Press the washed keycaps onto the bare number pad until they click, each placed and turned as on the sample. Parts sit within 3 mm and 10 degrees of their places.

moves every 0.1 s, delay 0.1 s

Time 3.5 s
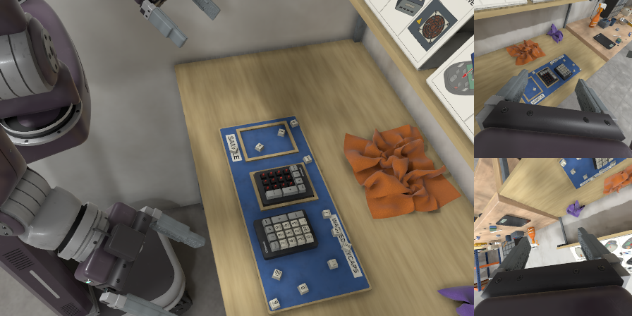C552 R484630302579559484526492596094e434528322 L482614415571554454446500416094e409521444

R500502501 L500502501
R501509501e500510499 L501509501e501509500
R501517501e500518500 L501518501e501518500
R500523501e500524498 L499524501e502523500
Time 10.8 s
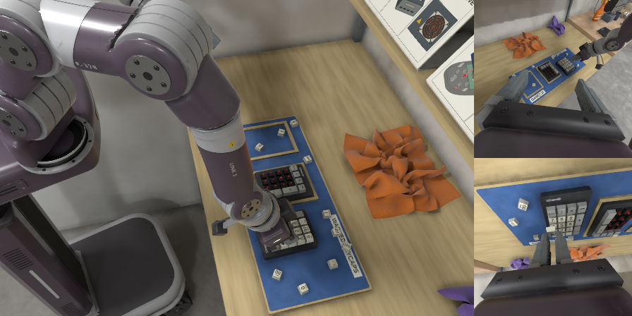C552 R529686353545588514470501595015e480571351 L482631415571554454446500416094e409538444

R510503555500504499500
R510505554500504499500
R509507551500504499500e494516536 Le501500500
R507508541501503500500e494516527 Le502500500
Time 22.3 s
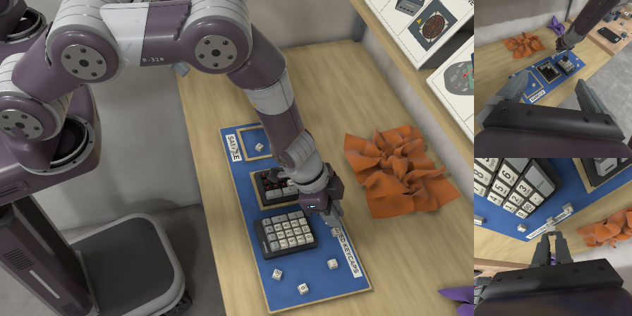C552 R547687365550586491519500598015e490576366 L482631415571554454446499416094e409538444

R463499541500481501500
R463502542500480501500
R463504542501480500500
R463506541501481500500
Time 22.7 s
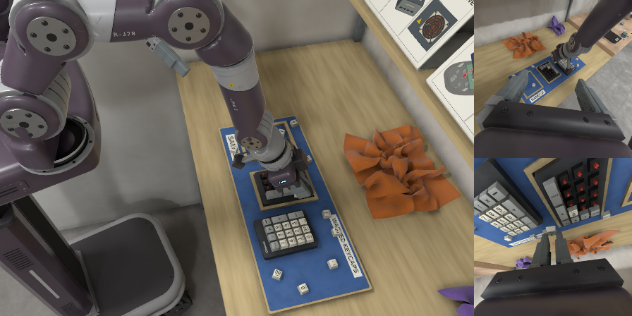C552 R533688380550586503494501600015e481573373 L482631415571554454446499416094e409538444

R470508533501485501500
R479508523501489501500
R489505512
R495501504500498500500
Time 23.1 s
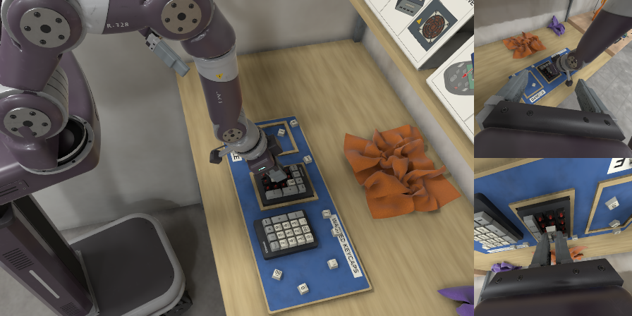C552 R524691390549587511478500598015e479575378 L482631415571554454446499416094e409538444

hold
R499499500
R499500500
R500503500
R500506500
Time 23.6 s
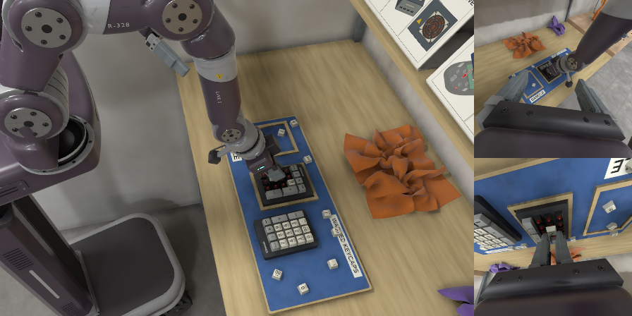C552 R524692390548587511478500597015e479575378 L482631415571554454446499416094e409538444

R500506500
R499504500
hold
hold
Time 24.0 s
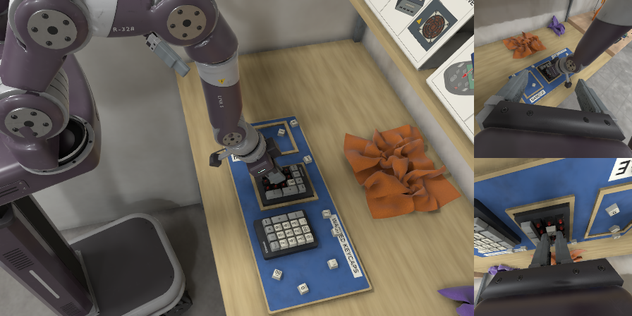C552 R525694390549587511478500597015e480577378 L482631415571554454446499416094e409538444

hold
R499499500500500500515
R499499500500500500506
hold
hold
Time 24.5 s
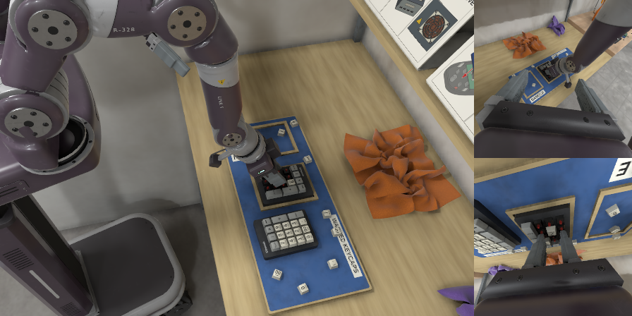C552 R525694390549587511478500597021e480577378 L482631415571554454446499416094e409538444

R499497500
R499494500
R498493500500500500479
hold
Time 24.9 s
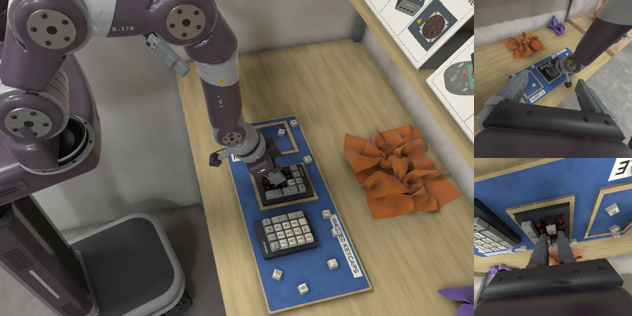C552 R524693390548587511478500597000e480576378 L482631415571554454446499416094e409538444

hold
hold
R500502501
R499507500
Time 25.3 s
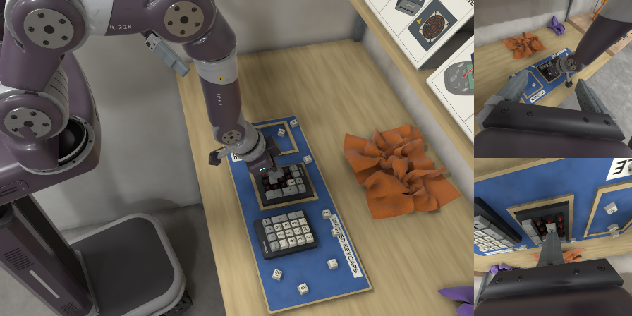C552 R525693390548587511478500597000e480576378 L482631415571554454446499416094e409538444

R499508500
R498506500
hold
hold
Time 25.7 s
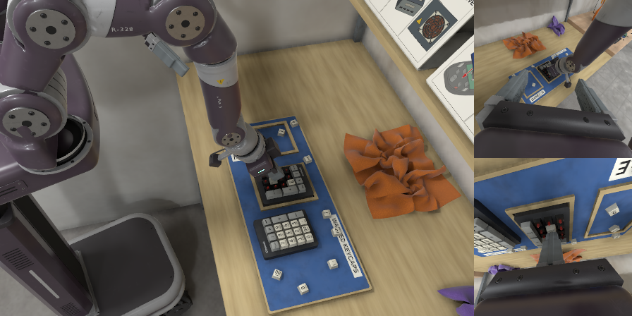C552 R525694390549586511478500597000e480578378 L482631415571554454446500416094e410538444

R500494501500499501500
R503485504500497501524
R516483515500495500500
R528489525500493501500
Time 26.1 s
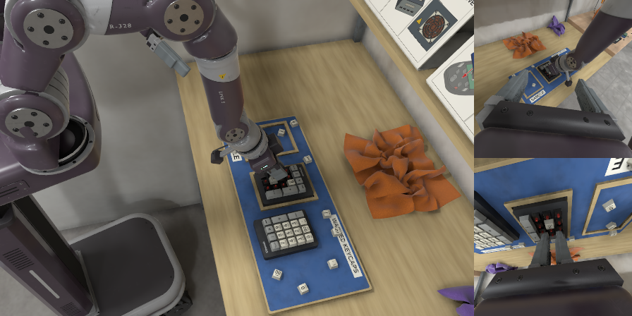C552 R529689394548587514472500596024e480574379 L482631415571554454446500416094e409538444

R537496533499491501500
R541500535499491501500
R534505530500493501500
R524509521500495500500
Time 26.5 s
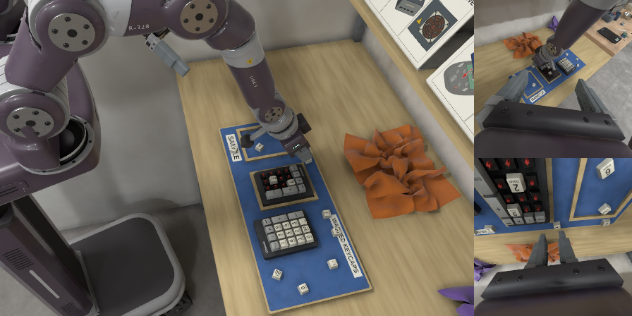C552 R545691408544588518462500592024e485580384 L483631415571554454446499416094e409538444

R511506511
hold
hold
hold
